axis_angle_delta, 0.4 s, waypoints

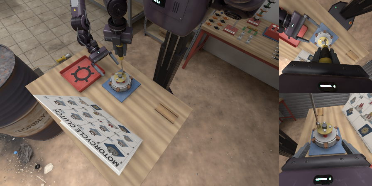R 341 -178 937, 0 84 -54, 100 0 0, 110. L 314 -93 1104, 0 0 -100, -55 84 0, 29. Base. Camera 611 255 1539, -38 -28 -88, -65 76 4

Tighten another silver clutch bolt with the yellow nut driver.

right position: 0.0 0.0 0.0
left position: 0.0 0.2 0.0; rotation: 0.01 -0.01 -1.00 51.9; gripper: 0.0
base: 0.0 0.0 0.0
